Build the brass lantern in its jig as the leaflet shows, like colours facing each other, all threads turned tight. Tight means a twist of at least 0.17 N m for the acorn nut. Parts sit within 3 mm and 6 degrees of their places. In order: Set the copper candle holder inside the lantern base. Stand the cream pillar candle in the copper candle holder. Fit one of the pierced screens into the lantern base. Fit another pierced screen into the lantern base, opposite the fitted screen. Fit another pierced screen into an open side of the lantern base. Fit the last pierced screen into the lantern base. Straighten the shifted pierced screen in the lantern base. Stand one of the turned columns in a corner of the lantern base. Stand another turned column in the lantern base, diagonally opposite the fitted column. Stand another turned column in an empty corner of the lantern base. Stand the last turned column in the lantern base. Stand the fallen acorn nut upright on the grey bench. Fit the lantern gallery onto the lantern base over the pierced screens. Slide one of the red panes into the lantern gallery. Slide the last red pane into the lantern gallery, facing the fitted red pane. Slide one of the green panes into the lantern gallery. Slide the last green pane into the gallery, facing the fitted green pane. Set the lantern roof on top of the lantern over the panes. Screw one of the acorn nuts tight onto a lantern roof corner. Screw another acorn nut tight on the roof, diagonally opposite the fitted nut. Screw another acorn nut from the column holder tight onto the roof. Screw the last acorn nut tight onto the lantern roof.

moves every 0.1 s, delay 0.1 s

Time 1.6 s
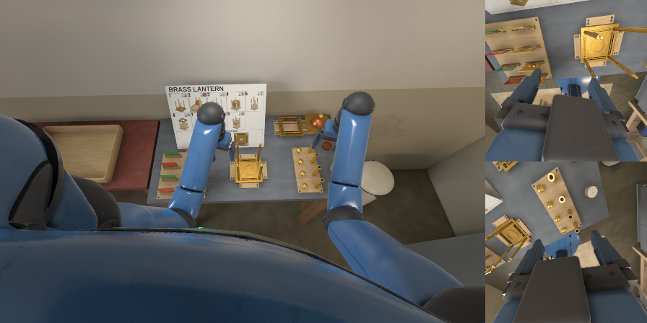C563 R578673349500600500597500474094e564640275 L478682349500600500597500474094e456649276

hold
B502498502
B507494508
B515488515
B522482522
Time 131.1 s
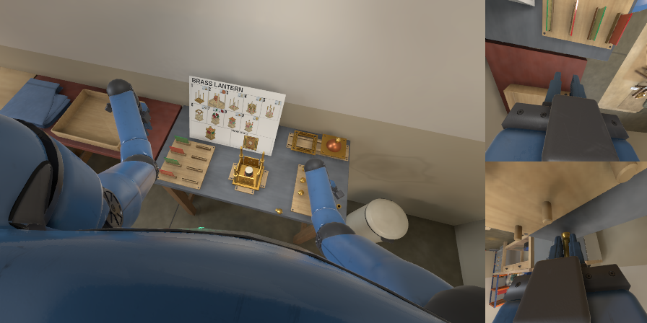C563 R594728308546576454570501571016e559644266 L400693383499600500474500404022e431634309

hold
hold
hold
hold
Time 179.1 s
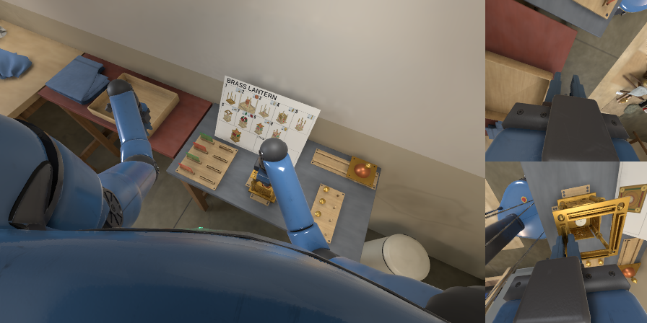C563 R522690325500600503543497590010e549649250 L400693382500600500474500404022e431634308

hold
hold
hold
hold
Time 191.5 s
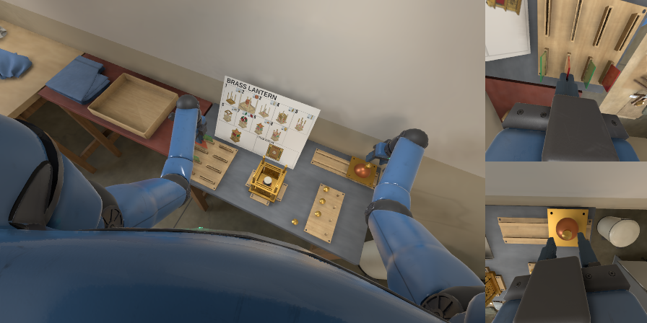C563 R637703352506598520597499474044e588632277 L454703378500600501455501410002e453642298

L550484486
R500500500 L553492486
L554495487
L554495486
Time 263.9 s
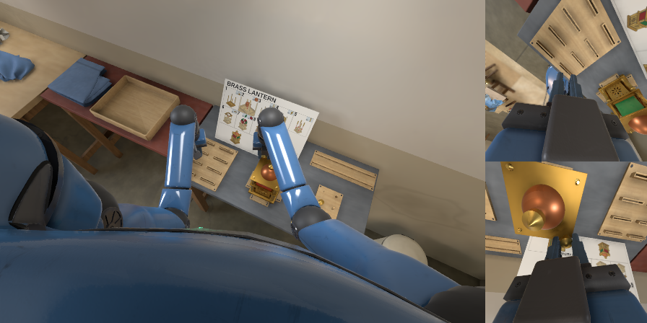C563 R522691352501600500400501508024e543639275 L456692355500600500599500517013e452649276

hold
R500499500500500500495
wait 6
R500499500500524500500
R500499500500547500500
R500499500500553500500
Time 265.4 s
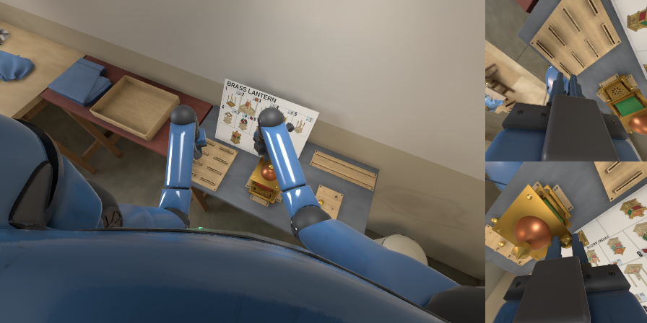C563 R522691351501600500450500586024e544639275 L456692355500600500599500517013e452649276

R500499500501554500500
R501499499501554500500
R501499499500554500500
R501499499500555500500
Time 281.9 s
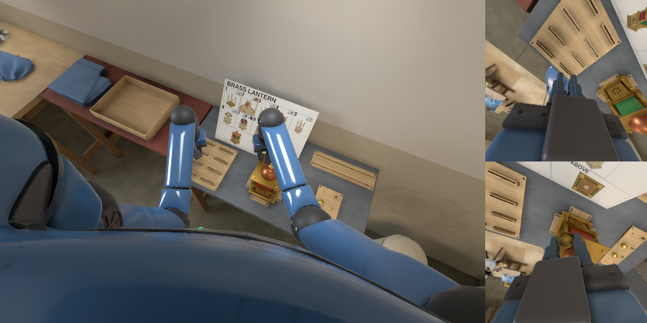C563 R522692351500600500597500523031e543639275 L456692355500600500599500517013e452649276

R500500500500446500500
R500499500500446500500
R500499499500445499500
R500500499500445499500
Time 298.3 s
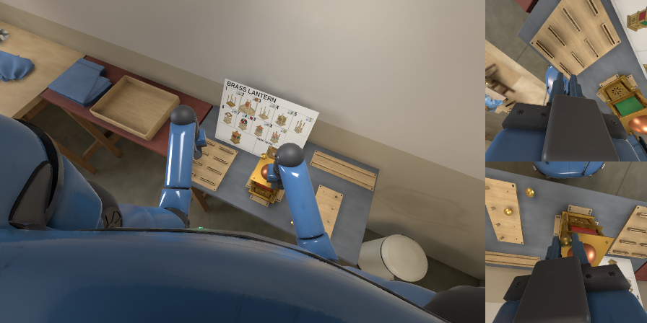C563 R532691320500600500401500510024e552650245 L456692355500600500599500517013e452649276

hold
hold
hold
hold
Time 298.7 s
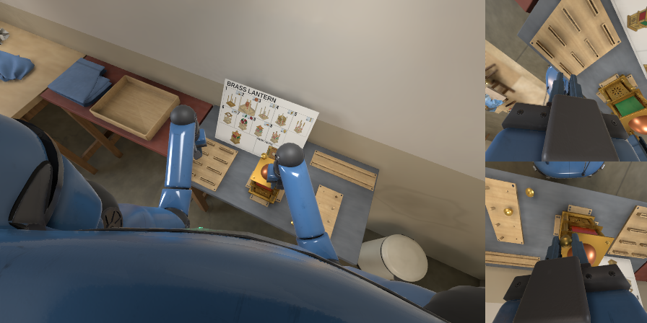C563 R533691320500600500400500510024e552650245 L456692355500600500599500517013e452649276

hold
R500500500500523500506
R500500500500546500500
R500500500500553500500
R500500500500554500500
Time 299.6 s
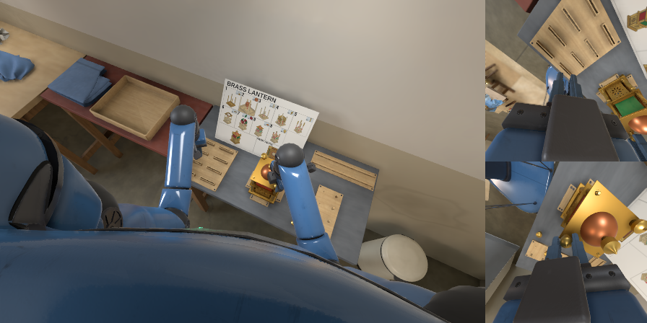C563 R533691320500600500482500598024e552650244 L456692355500600500599500517013e452649276

R500500499500554500500
R500500499500554500500
R500500499500554500500
R500500499500554500500
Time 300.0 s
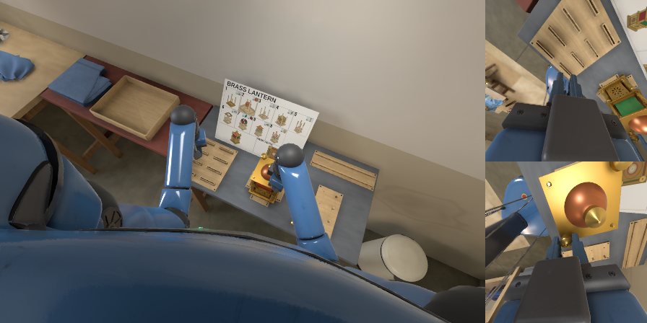C563 R533691320500600500560500580024e552650244 L456692355500600500599500517013e452649276

R500500499500555501500
R500500499500555501500
R500500499499554500500
R500500499499554500500
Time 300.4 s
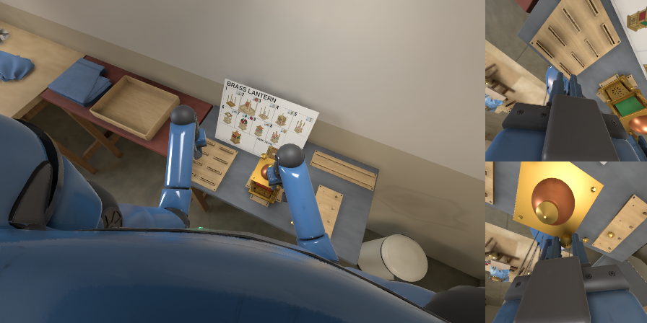C563 R533691320500600501600500508024e552650244 L456692355500600500599500517013e452649276

R500500499500554500500
R500500499500554500500
R500500499500554500500
R500500499500555500500
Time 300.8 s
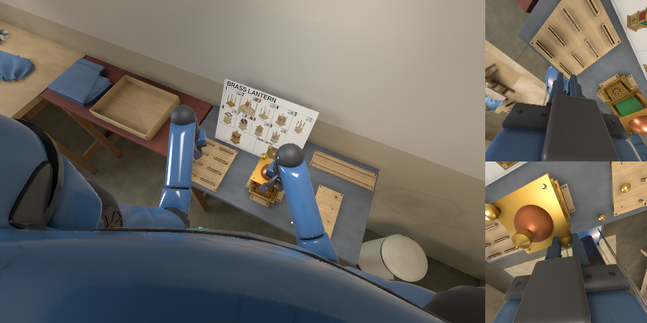C563 R533691320500600500573500432024e552650244 L456692355500600500599500517013e452649276

R499500499500555500500
R499500499500554500500
R500500499500554501500
R500500499500554501500
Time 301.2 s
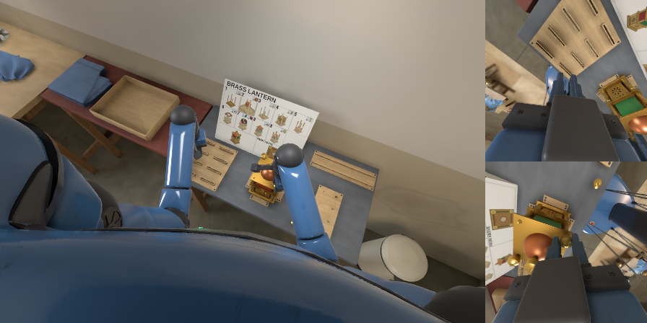C563 R532691320500600500498500400024e552650244 L456692355500600500599500517013e452649276

R500500499500554500500
R500500499499552500510
R500500499499540500507
R500500499500522500500
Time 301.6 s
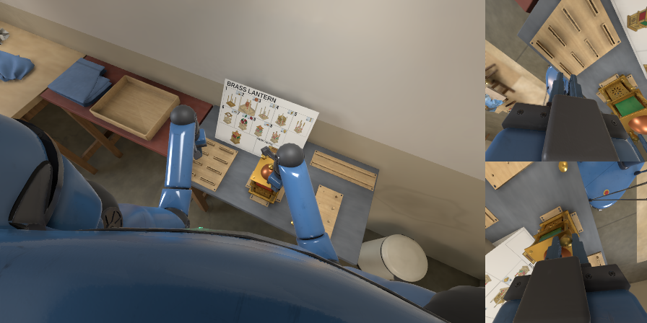C563 R532691320500600500428500431024e552650244 L456692355500600500599500517013e452649276

R500500499500490500500
R500499500500460500500
R500500501500447500500
R500500501500446500500
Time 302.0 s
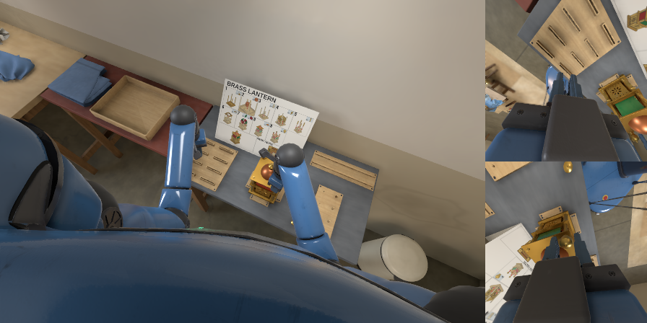C563 R533691320500600500450500413031e552650245 L456692355500600500599500517013e452649277

R500499500500446500500
R500499500500446500500
R500500500500446500500
R500500500500445500500
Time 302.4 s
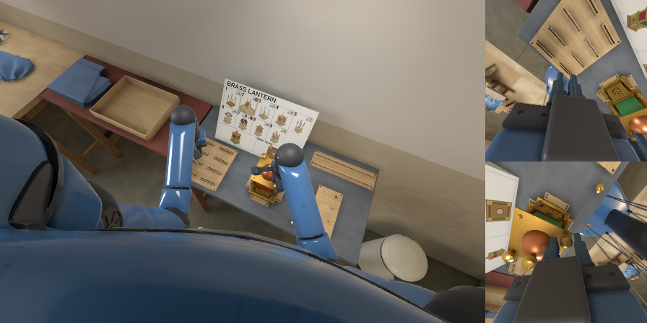C563 R533691320500600500531500405031e552650245 L456692355500600500599500517013e452649276

R500500500500445500500
R500500500500446500500
R500500500500446500500
R500499499500446500500
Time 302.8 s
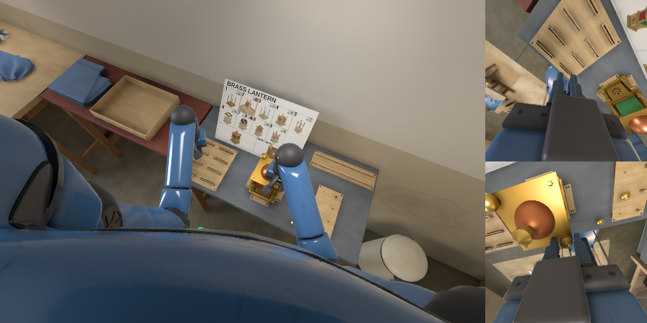C563 R533691320500600500591500459031e552650245 L456692355500600500599500517013e452649276

R500499499500446500500
R500500500500445500500
R500500500500445500500
R500500500500446500500
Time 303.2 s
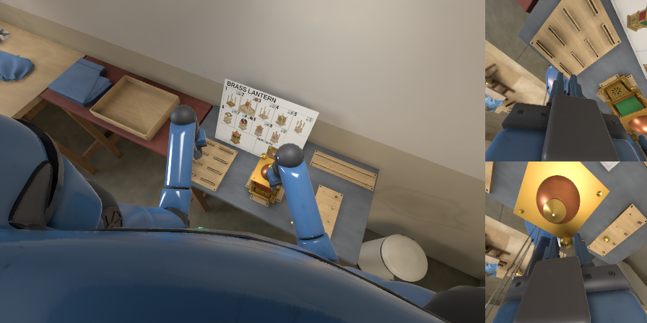C563 R533691320500600500591500541031e552650245 L456692355500600500599500517013e452649276

R500500500500446500500
R500500500500446500500
R500499500500446500500
R500499500500446500500
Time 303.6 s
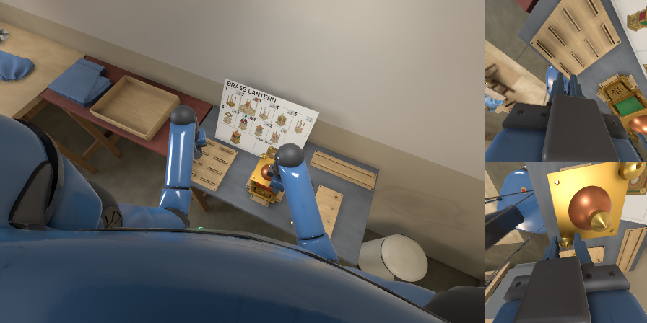C563 R532691320500600500531500595031e552650245 L456692355500600500599500517013e452649276

R500500500500446500500
R500500500500446500500
R500500500500445500500
R500500499500445500500
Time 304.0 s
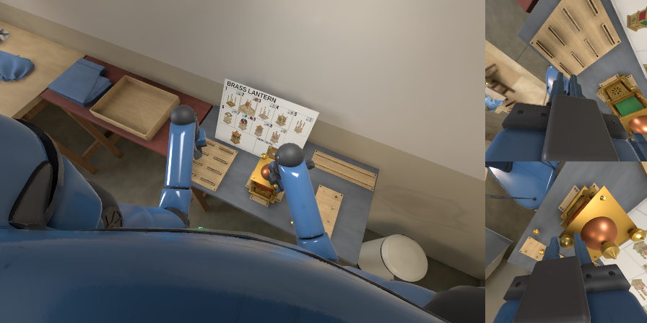C563 R532691320500600500450500587031e552650245 L456692355500600500599500517013e452649276

R500500499501446500500
R500499500501448500489
R500499500500460500500
R500500500500474500500
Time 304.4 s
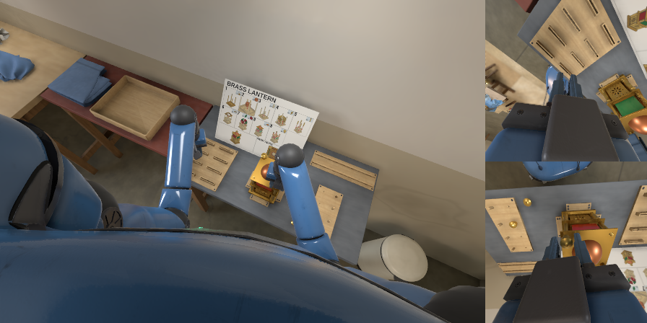C563 R532691320500600500403500525031e552650244 L456692355500600500599500517013e452649276

R500500500500487500500
hold
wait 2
R500500500500501500495
hold
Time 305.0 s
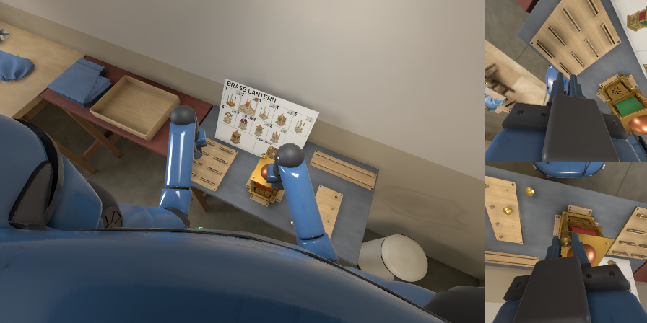C563 R532691320500600500400500508024e552650245 L456692355500600500599500517013e452649276

R500500500500500500500
hold
R500500500500504500500
R500500500500523500500
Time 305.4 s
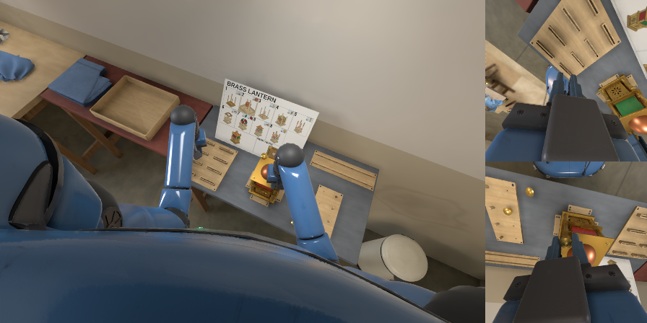C563 R533691320500600500400500510024e552650245 L456692355500600500599500517013e452649276

R500500500500544500500
R500500500500552500500
R500500500500554500500
R500500500500554500500
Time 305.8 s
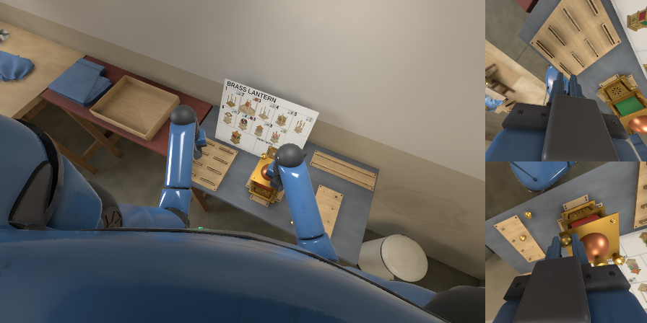C563 R533691320500600500427500568024e552650245 L456692355500600500599500517013e452649276

R500500500500554500500
R500500500500554500500
R500500500500555500500
R500500500500555500500
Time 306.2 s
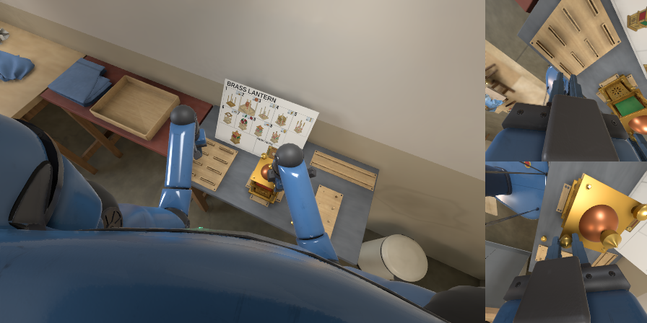C563 R532691320500600500501500600024e552650245 L456692355500600500599500517013e452649276

R500500499500554500500
R500500499500554501500
R500500499500555501500
R500500499500555500500
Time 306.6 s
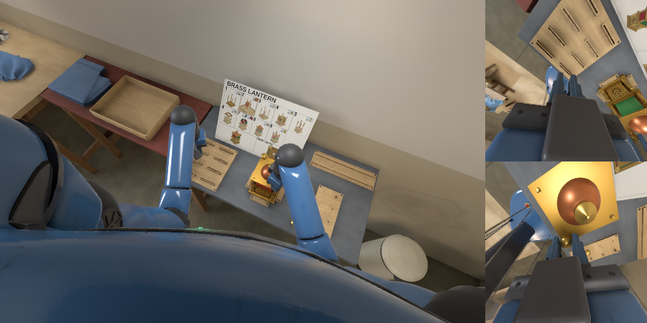C563 R532691320500600500582500557024e552650244 L456692355500600500599500517013e452649276

R500500499499554500500
R500500499499554500500
R500500499500554500500
R500500499500554500500
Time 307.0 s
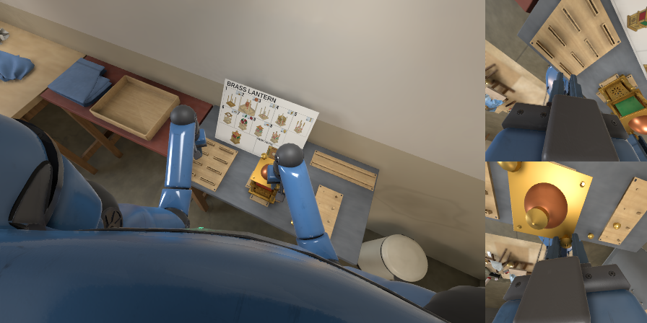C563 R533691320500600500599500488024e552650245 L456692355500600500599500517013e452649276

R500500499500554500500
R499500499500554500500
R499500499500555500500
R499500499500555501500
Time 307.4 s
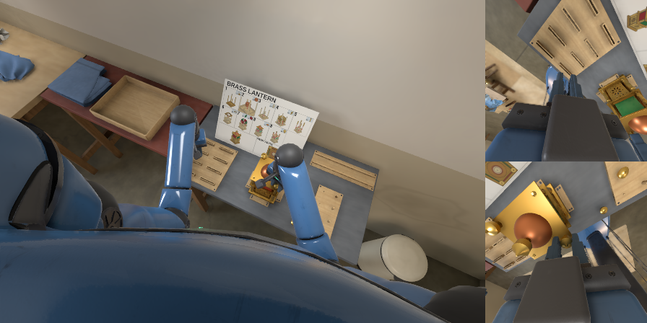C563 R532691320500600500558500418024e552650244 L456692355500600500599500517013e452649276

R499500499500554501500
R499500499500554500500
R499500499500555500500
R499500500500555500500
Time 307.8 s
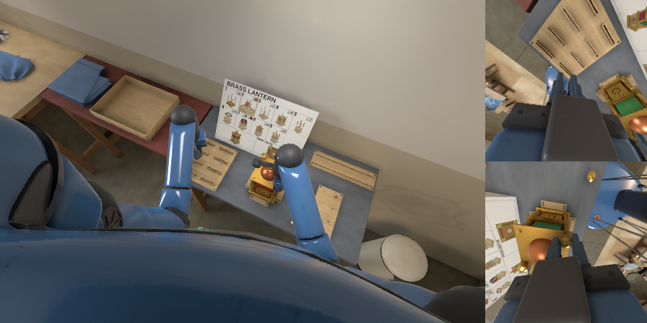C563 R532691320500600500478500402024e552650244 L456692355500600500599500517013e452649276

R499500500500552500510
R499500500500540501507
R499500500500522501500
R500500500500489500500
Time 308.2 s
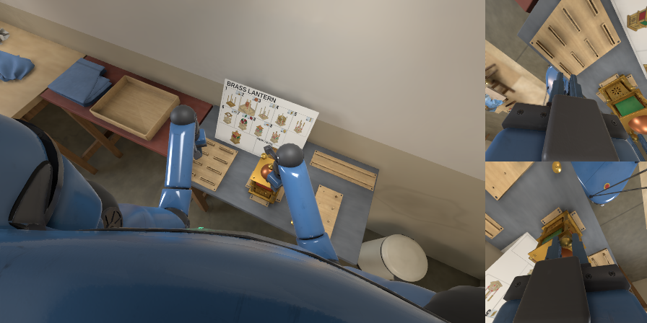C563 R532691320500600500420500440026e552650245 L456692355500600500599500517013e452649276

R500500500500460500500
R500500500500448500500
R500500500500446500500
R500499500500445500500
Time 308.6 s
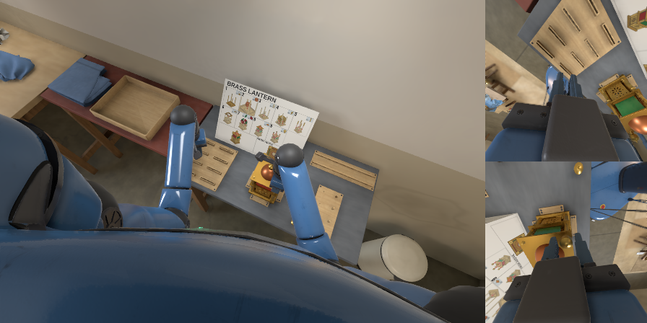C563 R533692320500600500469500405034e552650245 L456692355500600500599500517013e452649276

R500499500500445500500
R500500500500446500500
R500500500500446500500
R500500499500446500500
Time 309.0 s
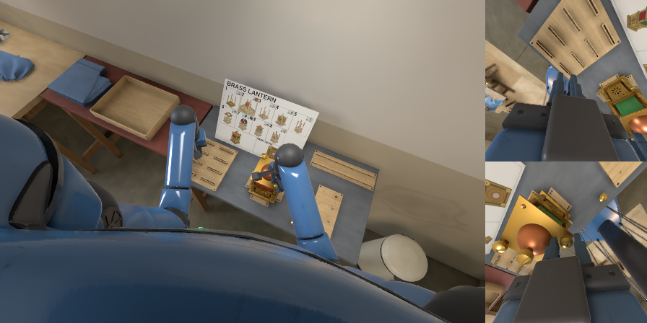C563 R532691320500600500550500413031e552650245 L456692355500600500599500517013e452649276

R500500499500446500500
R500500500500445500500
R500499500500445500500
R500499500500446500500
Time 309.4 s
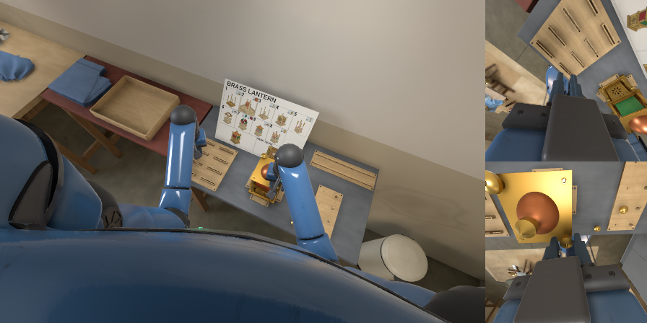C563 R532691320500600500598500480031e552650244 L456692355500600500599500517013e452649276

R500500500500446500500
R500500500500446500500
R500500500500446500500
R500500500500446500500
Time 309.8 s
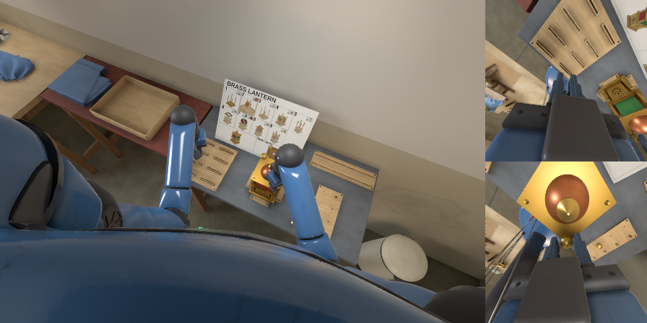C563 R532691320500600500581500559031e552650244 L456692355500600500599500517013e452649276

R500500500500446500500
R500499500500445500500
R500499500500445500500
R500500500500446500500
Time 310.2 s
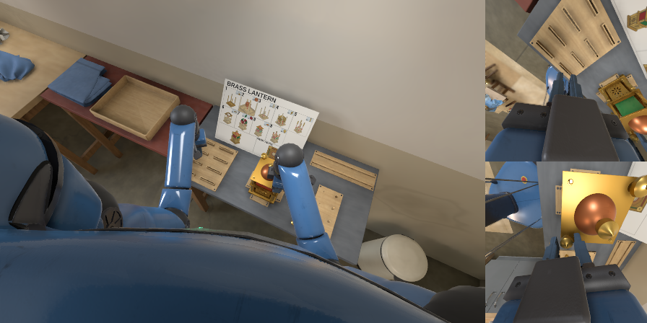C563 R532691320500600500510500599031e552650245 L456692355500600500599500517013e452649276

R500500499500446500500
R500500500501446500500
R500500500501446500500
R500500499500446500500
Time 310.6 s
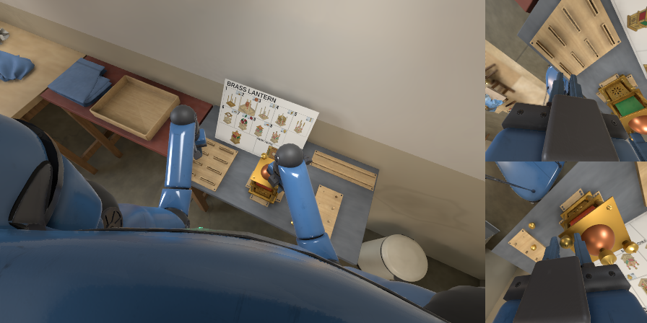C563 R532691320500600500433500575031e552650245 L456692355500600500599500517013e452649276

R500499500500448500489
R500499500500460500500
R500500500500474500500
R500500500500487500500
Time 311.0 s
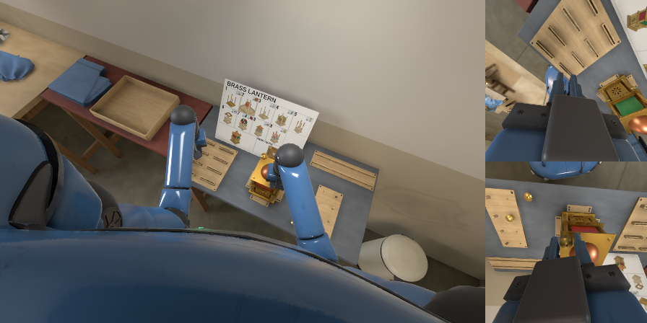C563 R532691320500600500401500516031e552650245 L456692355500600500599500517013e452649276

hold
hold
R500500500500500500500
R500500500500500500495
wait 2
R500500500500523500500
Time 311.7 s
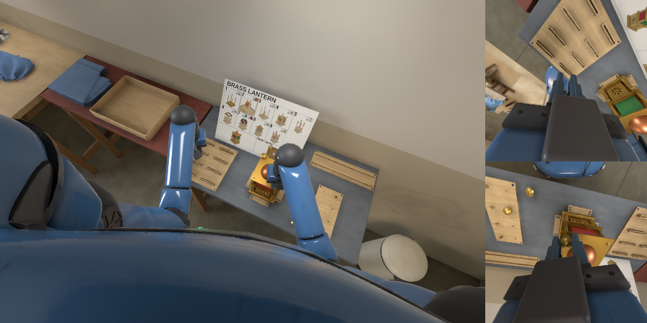C563 R533691320500600500400500509024e552650245 L456692355500600500599500517013e452649276

R500500500500547500500
R500500500500554500500
R500500500500554500500
R500500500500554500500
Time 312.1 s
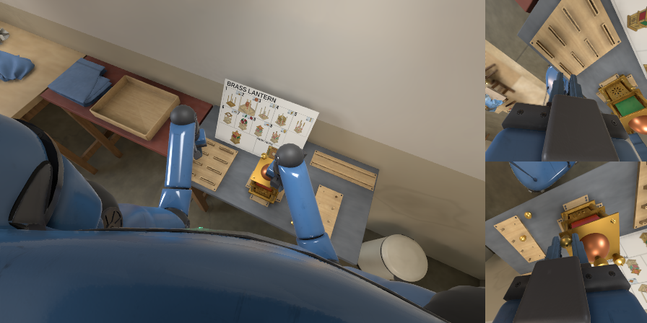C563 R533691320500600500427500568024e552650245 L456692355500600500599500517013e452649276

R500500500500554500500
R500500500500554500500
R500500500500554500500
R500500500500555500500
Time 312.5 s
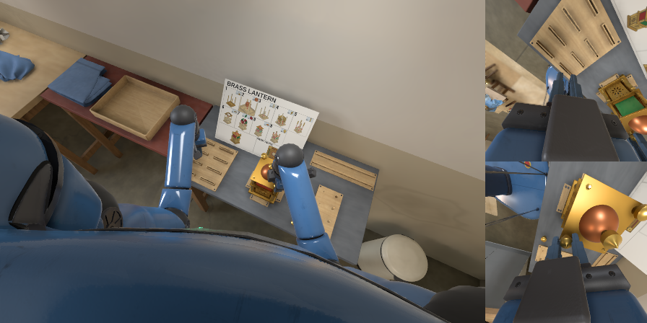C563 R532691320500600500501500600024e552650245 L456692355500600500599500517013e452649276

R500500499500555500500
R500500499500554500500
R500500499500554500500
R500500499500555500500
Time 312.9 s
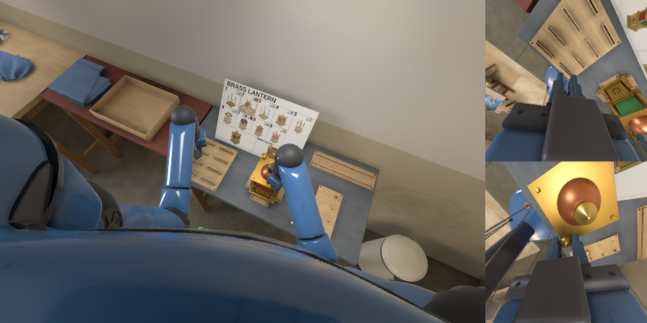C563 R532691320500600500582500558024e552650244 L456692355500600500599500517013e452649276

R500500499500555500500
R500500499500554500500
R500500499500554500500
R500500499500554501500
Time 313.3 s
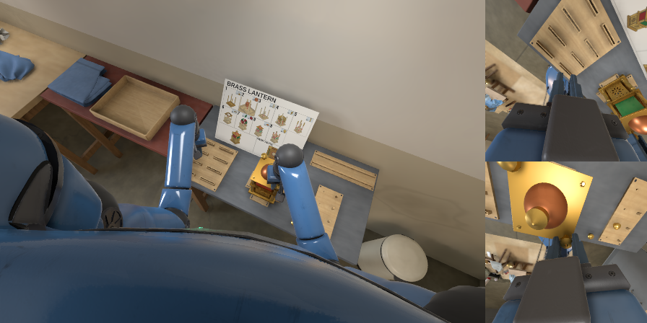C563 R533692320500600500599500488024e552650244 L456692355500600500599500517013e452649276

R500500499500554501500
R499500499500554500500
R499500499499554500500
R499500499499555501500
